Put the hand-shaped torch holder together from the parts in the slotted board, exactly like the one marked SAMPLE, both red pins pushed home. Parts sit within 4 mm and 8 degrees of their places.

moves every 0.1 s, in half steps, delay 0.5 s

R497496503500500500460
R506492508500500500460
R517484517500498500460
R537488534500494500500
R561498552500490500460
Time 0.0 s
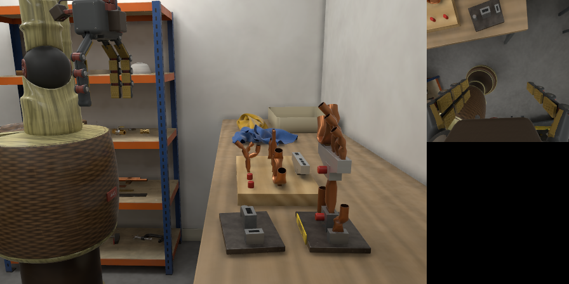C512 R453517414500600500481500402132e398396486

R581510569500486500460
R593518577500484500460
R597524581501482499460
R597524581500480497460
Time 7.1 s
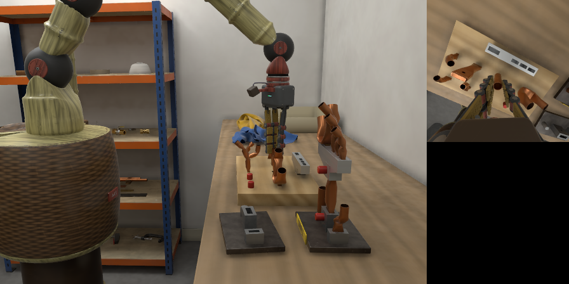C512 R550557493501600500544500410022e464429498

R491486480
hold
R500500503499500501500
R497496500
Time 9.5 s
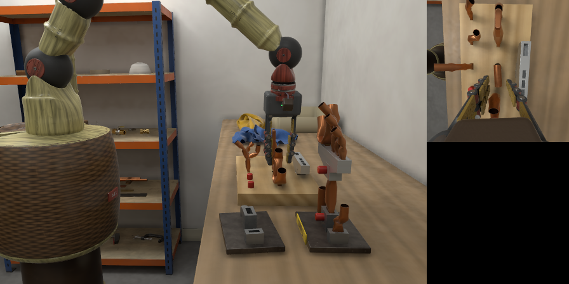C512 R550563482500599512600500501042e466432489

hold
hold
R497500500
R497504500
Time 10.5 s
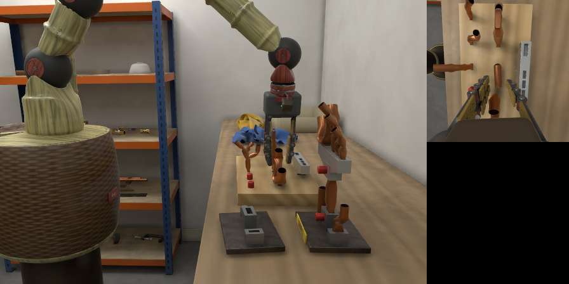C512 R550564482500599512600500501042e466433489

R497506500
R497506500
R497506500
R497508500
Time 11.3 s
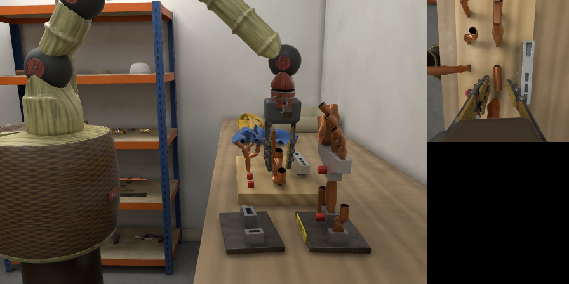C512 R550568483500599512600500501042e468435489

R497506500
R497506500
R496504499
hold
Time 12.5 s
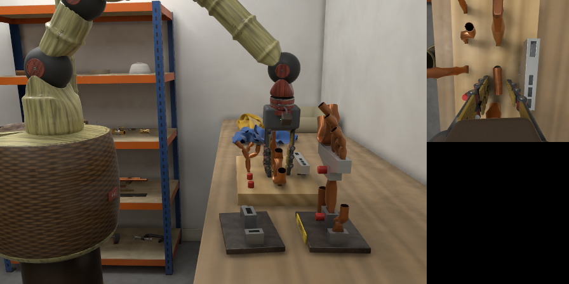C512 R550572484500599512600500501042e469437489

hold
hold
hold
hold
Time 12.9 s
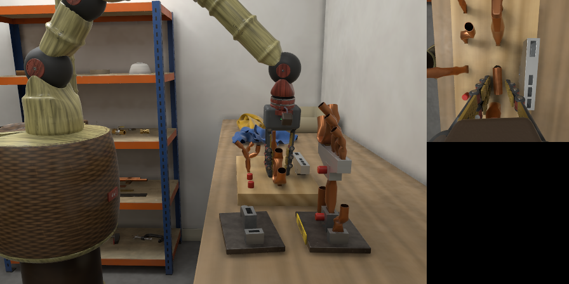C512 R550572484499599512600501500033e470438489

hold
hold
R497482497
R497466497
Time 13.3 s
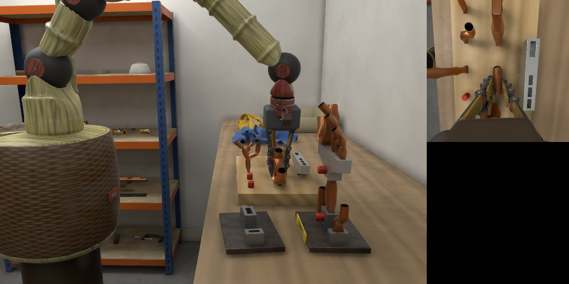C512 R550573484500599512600500500020e469437489

R499442499
R499426499501506501500
R499422499511528508500
R497428497521550515500
R496438493527560521500
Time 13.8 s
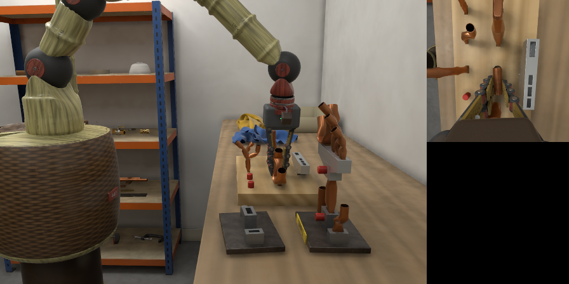C512 R550571484500599512600500500020e469437489

R493444490528564522500
R487452485528564522500
R483458478530564521500
R477470469530564524500
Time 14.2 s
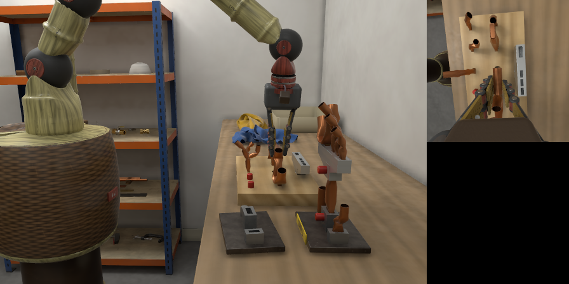C512 R550556484499598517599504487020e465431489

R476482465530562524500
R478492465530562524500
R478500465530560524500
R477504466531558525500
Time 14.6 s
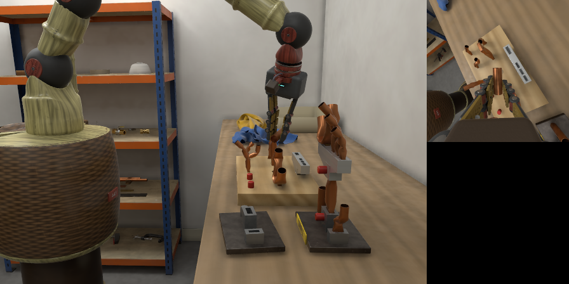C512 R548546481497592538581525447020e463429482

R477506469531558525500
R480506469531558525500
R480508472531556525500
R480508472531556525500
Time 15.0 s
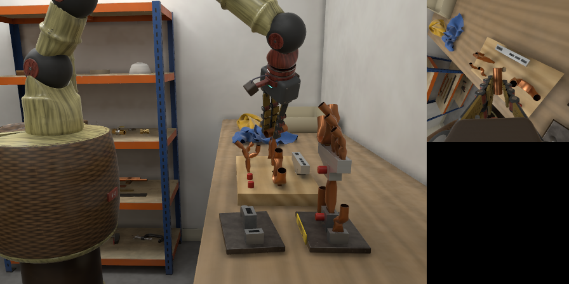C512 R544543474504582557544550425020e460430472

R481508473533554524500
R483506472534554522500
R481508473536554524500
R480508472537552522500
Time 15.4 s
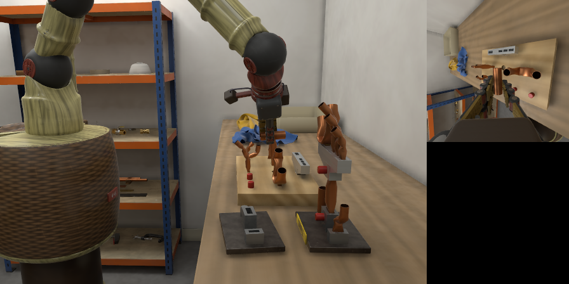C512 R540545467518568571500572431020e457432462

R483506472536550521500
R483508472537550519500
R483506472538550518500
R480508472540550517500
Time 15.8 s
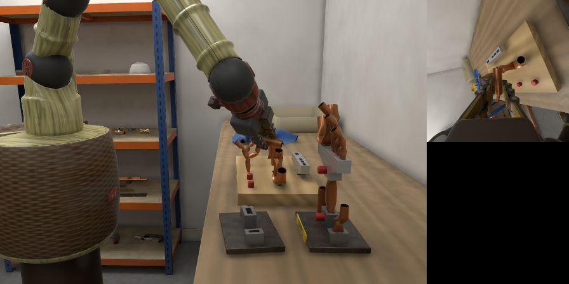C512 R536547461537554575462583459020e452434454

R481506470540548517500
R481508470541548515500
R483508469541546512500
R480508469540546511500
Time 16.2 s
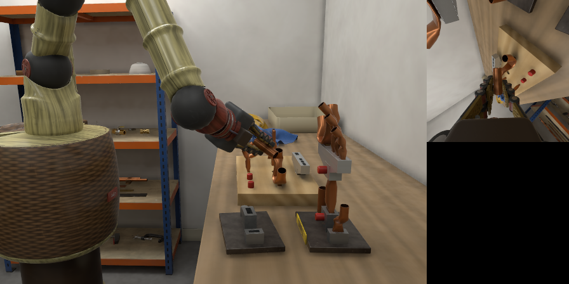C512 R533549454557541571441581501020e447436448

R478508468541546510500
R480508466541546507500
R480510466540546505500
R478512465541546504500
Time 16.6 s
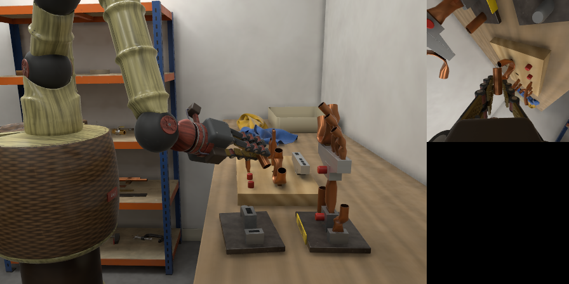C512 R529552447577529557441566546020e443438443

R476514462541546501500
R474518461540544500500
R474520461538544498500
R478524468531538497500
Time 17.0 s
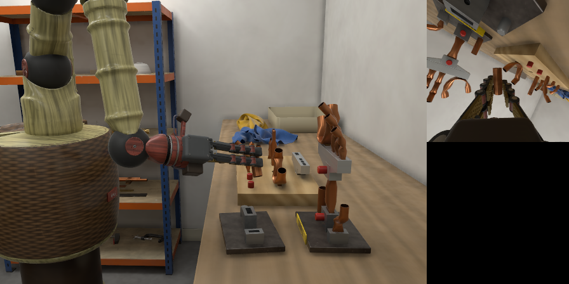C512 R525554439591520536459543580020e440441440

R486524478523528497500
R493516490513514498500
hold
R499496501500502500500
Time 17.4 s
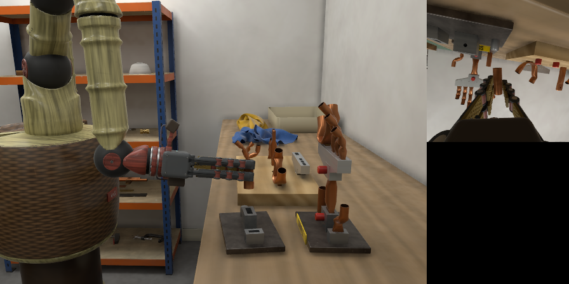C512 R520558430599514509489515598020e440445438

hold
R499496504
hold
hold
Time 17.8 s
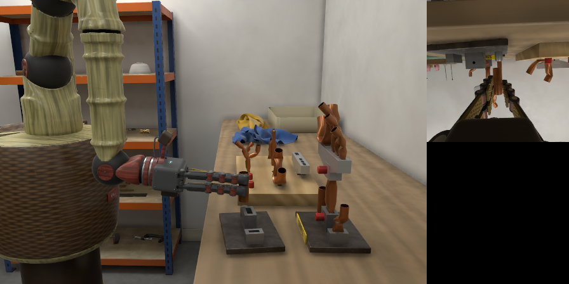C512 R517563425599512494506500600020e442450437

R500496506
R501496507
hold
hold
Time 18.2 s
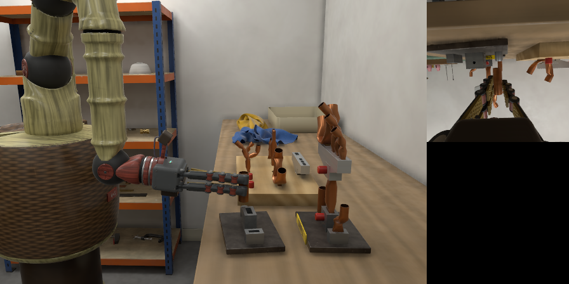C512 R517563426599513494506500600020e442450437

hold
hold
hold
hold
hold
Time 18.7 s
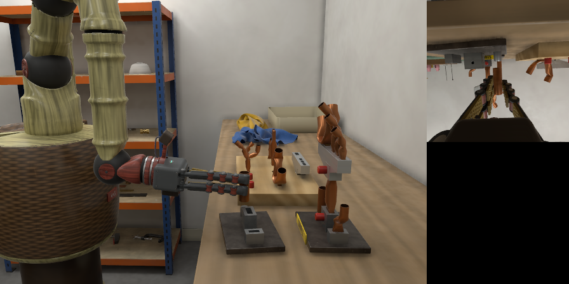C512 R518563426599513494506501600020e443450438

hold
R497498503
R499502504
R499506504
R500508503
R500508503499500499500
R499506504
R499504504
R499504501
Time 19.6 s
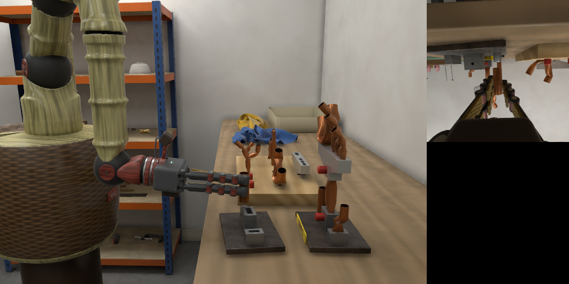C512 R518564426599513494506501600020e443451437

R499504501
R499504501
R497504503
R497506503
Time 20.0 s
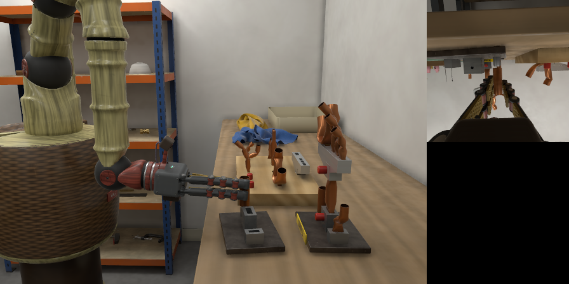C512 R518566427599512494506501600020e444454437

R499506501
R500506503
R500504503
R497504503
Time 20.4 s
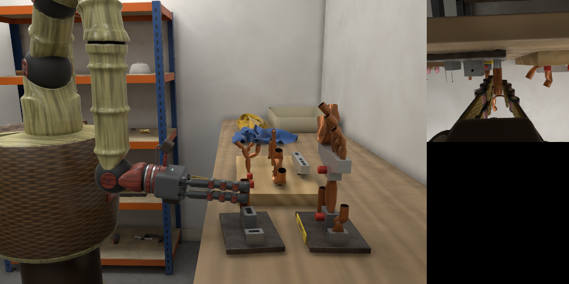C512 R518567427599512494506501600020e444455436

R499504501
R499506501
R499506501
R497504503
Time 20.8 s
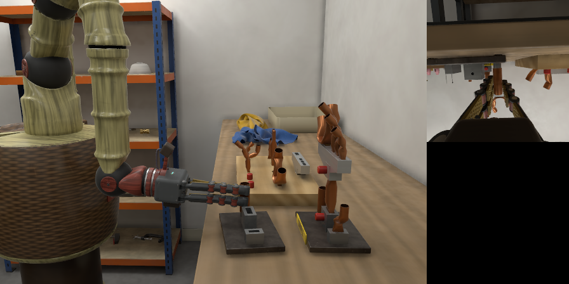C512 R518570427599512494506501600020e445457436

R497502503
R499500501
R499500501
hold
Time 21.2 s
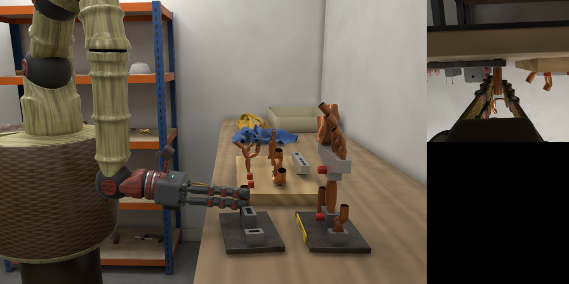C512 R518571427599512494506501600020e445459435

hold
R499496501
hold
hold
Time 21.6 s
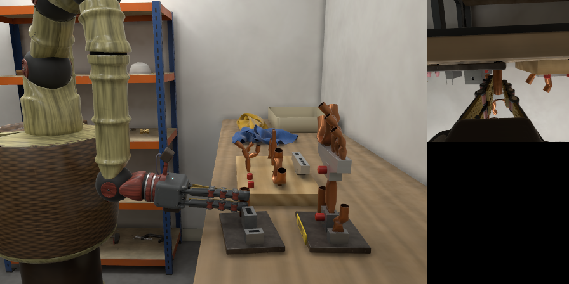C512 R518572427599512494506501600020e446460435

hold
R499496501500500500510
R499496501500500500506
hold
hold
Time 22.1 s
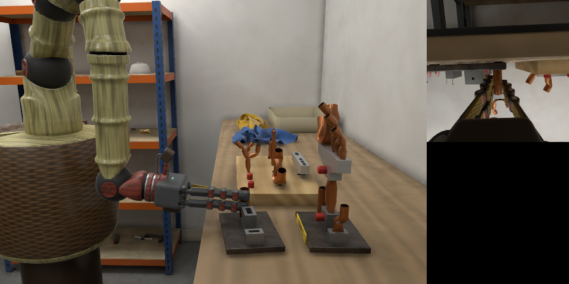C512 R518572427599512494506501600020e446460435

hold
hold
hold
hold
R482496504500498500507
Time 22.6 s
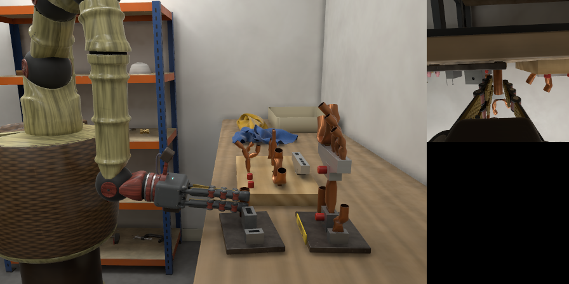C512 R518572426599512494506501600026e446460435

R462494507499496499500
R441488515497482497500
R432480523493466496500
R442470536491456494500
R465466550490452496500
R489466560490450496500
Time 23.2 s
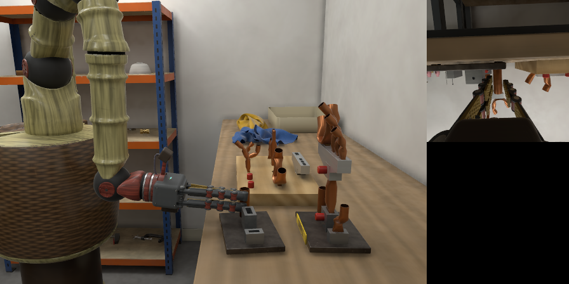C512 R516572427599512495505501600026e445460434

R508468561487452496500
R518468556487452496500
R520470554487452496500
R520472551484452496500
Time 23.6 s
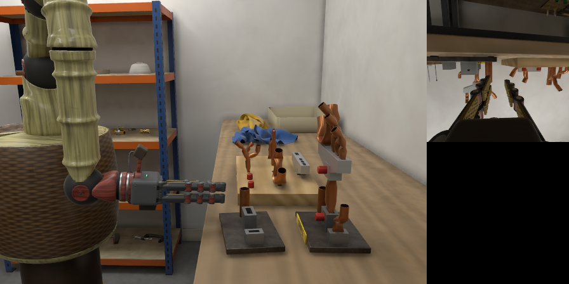C512 R503568433598510518481506598033e433458426

R520472551483452497500
R520472548483452497500
R520474548482452496500
R519476546482454496500
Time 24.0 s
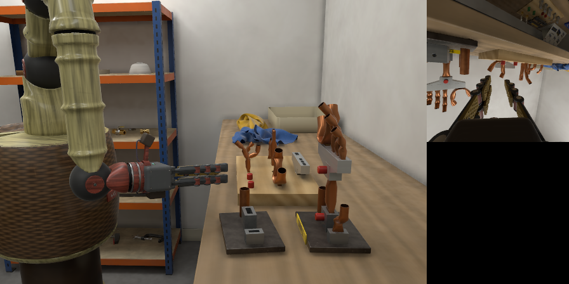C512 R505562445587510549450515585033e433453428

R519474546479454496500
R516474547479454496500
R517474545477456495500
R519476544477456495500
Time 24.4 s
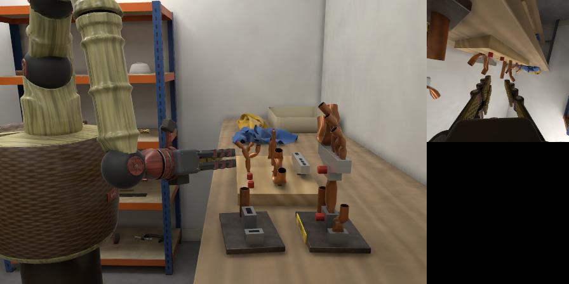C512 R510557455565516574425525561033e440449433

R519476544474456495500
R519476544473456493500
R517474545473458493500
R519474544473458490500
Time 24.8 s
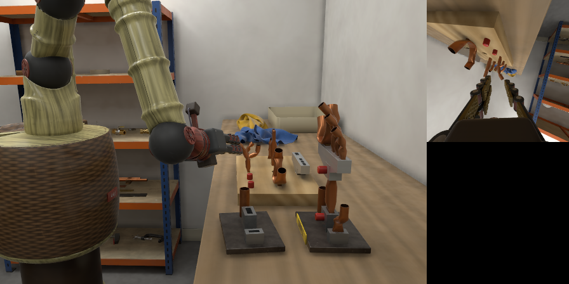C512 R514552464538528588410534528033e447444441

R519474544473458490500
R519474544470458490500
R520476545469460489500
R522474546469460486500
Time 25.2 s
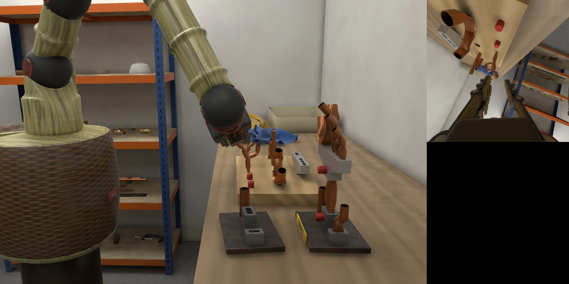C512 R519548473510544589409540491033e454440451

R522472546469460486500
R522472546469460486500
R523472548469462483500
R525472549469462483500
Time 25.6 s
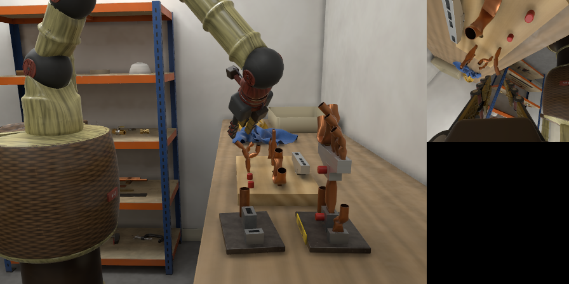C512 R523543483487562578420540455033e459434464

R527470549467462482500
R529474553467464479500
R529482556469464478500
R529508553469464478500
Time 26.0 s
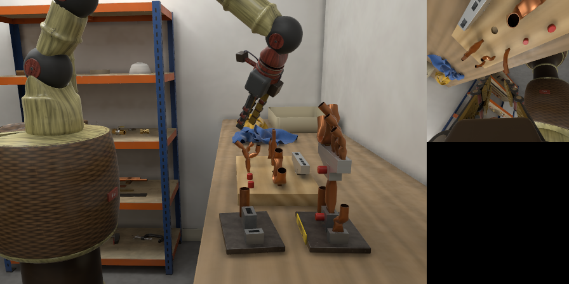C512 R528538493475579555442533426033e460427479

R526534545470468479500
R516546527477474483500
R506542508484482487500
R499524499491492492500
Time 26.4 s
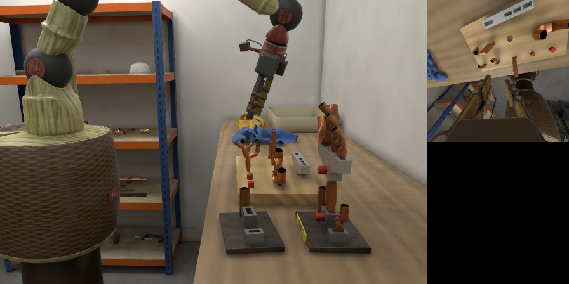C512 R535533504476593527469519407033e458421494

R494506497499498496500
R497496497
hold
hold
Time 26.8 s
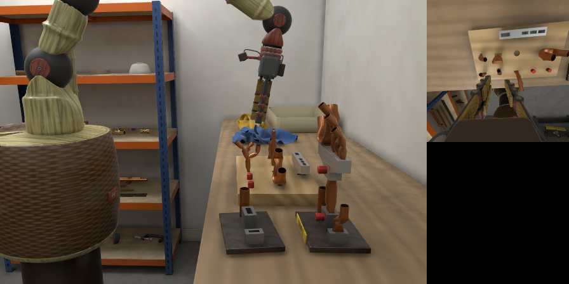C512 R540540513485599504492502400033e458421506

hold
R496496496
R494496494
hold
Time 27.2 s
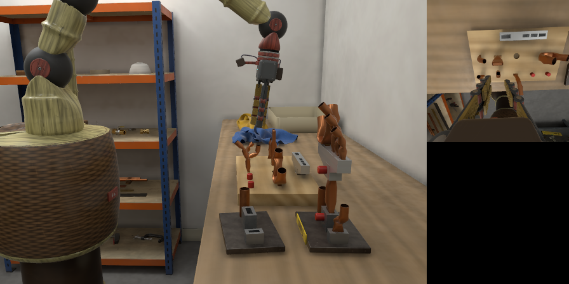C512 R540543513487599501495501400033e457421507

R496498496
R497498497
hold
R499500499
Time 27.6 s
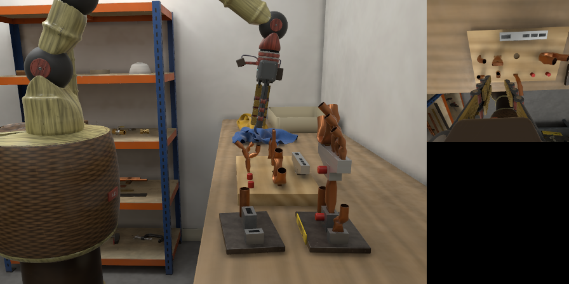C512 R540543512487599501494501400033e457421507

R497510500
R497524500
R497542500
R499556499
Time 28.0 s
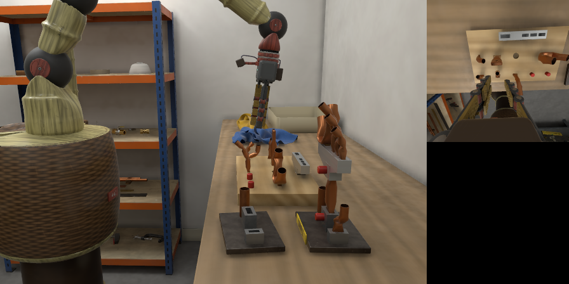C512 R540543512487599501494501400033e457421507

R499562499
R499558499
R496542499499500499500
R496524499
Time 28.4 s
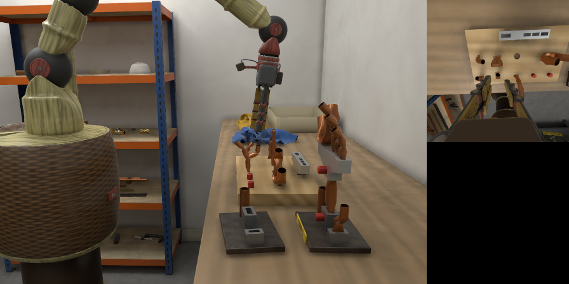C512 R540547512487599501494501400033e459422507

R496508499
hold
hold
R499496499
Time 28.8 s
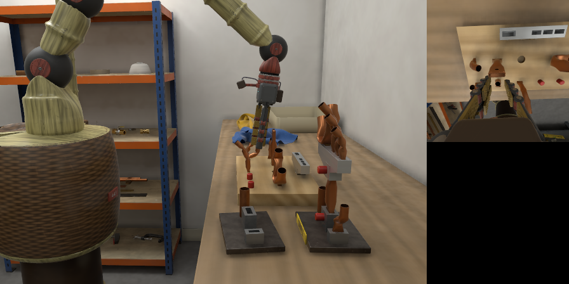C512 R540560512487599501494501400033e464428507

hold
R499496499500500500466
hold
hold
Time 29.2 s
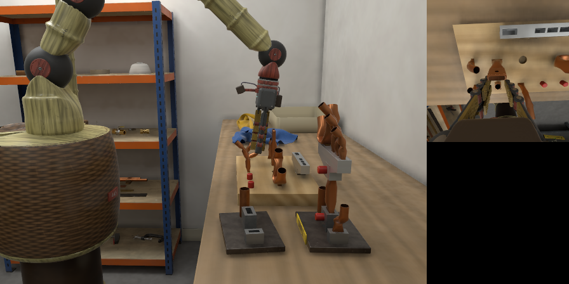C512 R540563512487599501494500400033e465430508

hold
hold
hold
hold
hold
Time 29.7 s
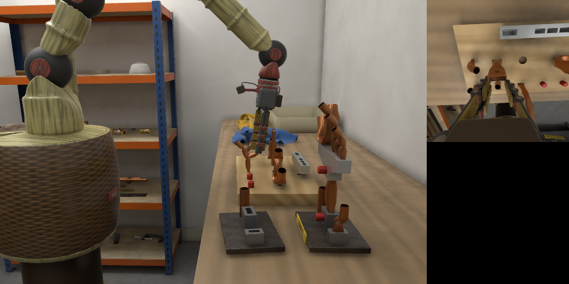C512 R540563512487599501494500400033e465430508

hold
hold
R496482499
R497464497
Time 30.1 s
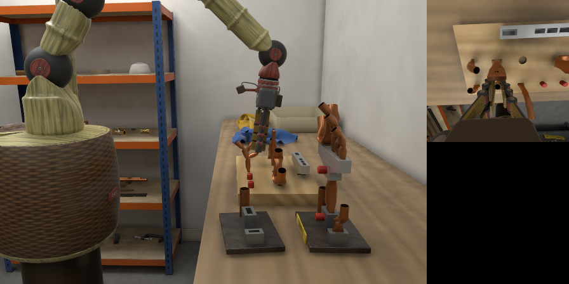C512 R540563512487599501494500400013e465430508

R499440499
R497426497500502500500
R497402492500510500500
R496388479499520499500
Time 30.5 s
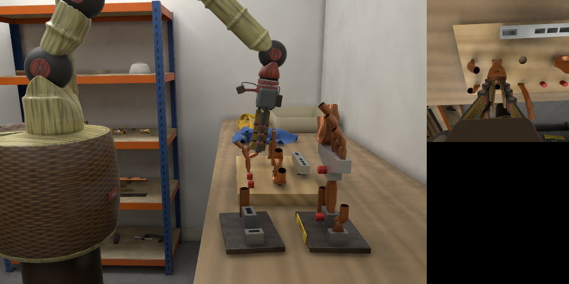C512 R540563512487599501494500400013e465430508

R491398444499530499500
R484428408497534500500
R482468381497538500500
R483498371499540499500
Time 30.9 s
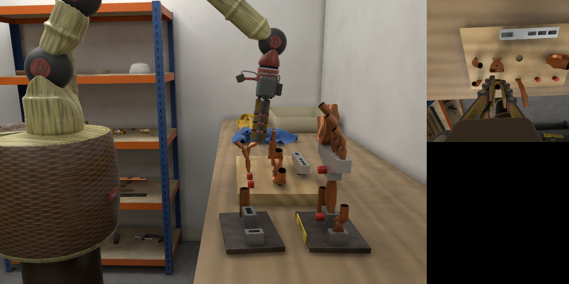C512 R540552512488599501494500400013e460425507

R482512367497542497500
R480512369496542499500
R479512370496544499500
R479512370497546497500
